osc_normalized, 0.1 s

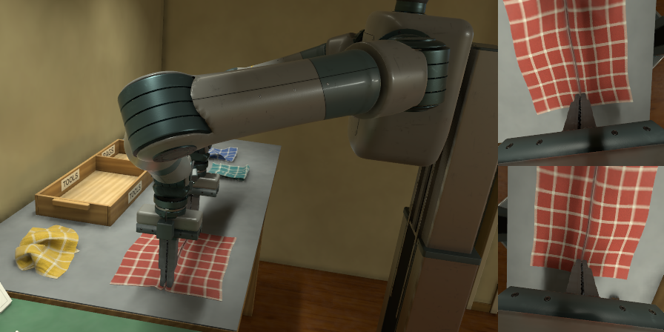R 492 -23 14, 0 0 -100, 100 4 0, 2. L 484 204 14, 0 0 -100, -100 -3 0, 2. Base. Camera 253 1049 604, 9 -94 -34, -99 -13 10

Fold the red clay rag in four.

[0.005, 0.000, 0.000, 0.000, 0.000, 0.000, 1.00, 0.003, 0.000, 0.000, 0.000, 0.000, 0.000, 1.00, 0.000, 0.000, 0.000]
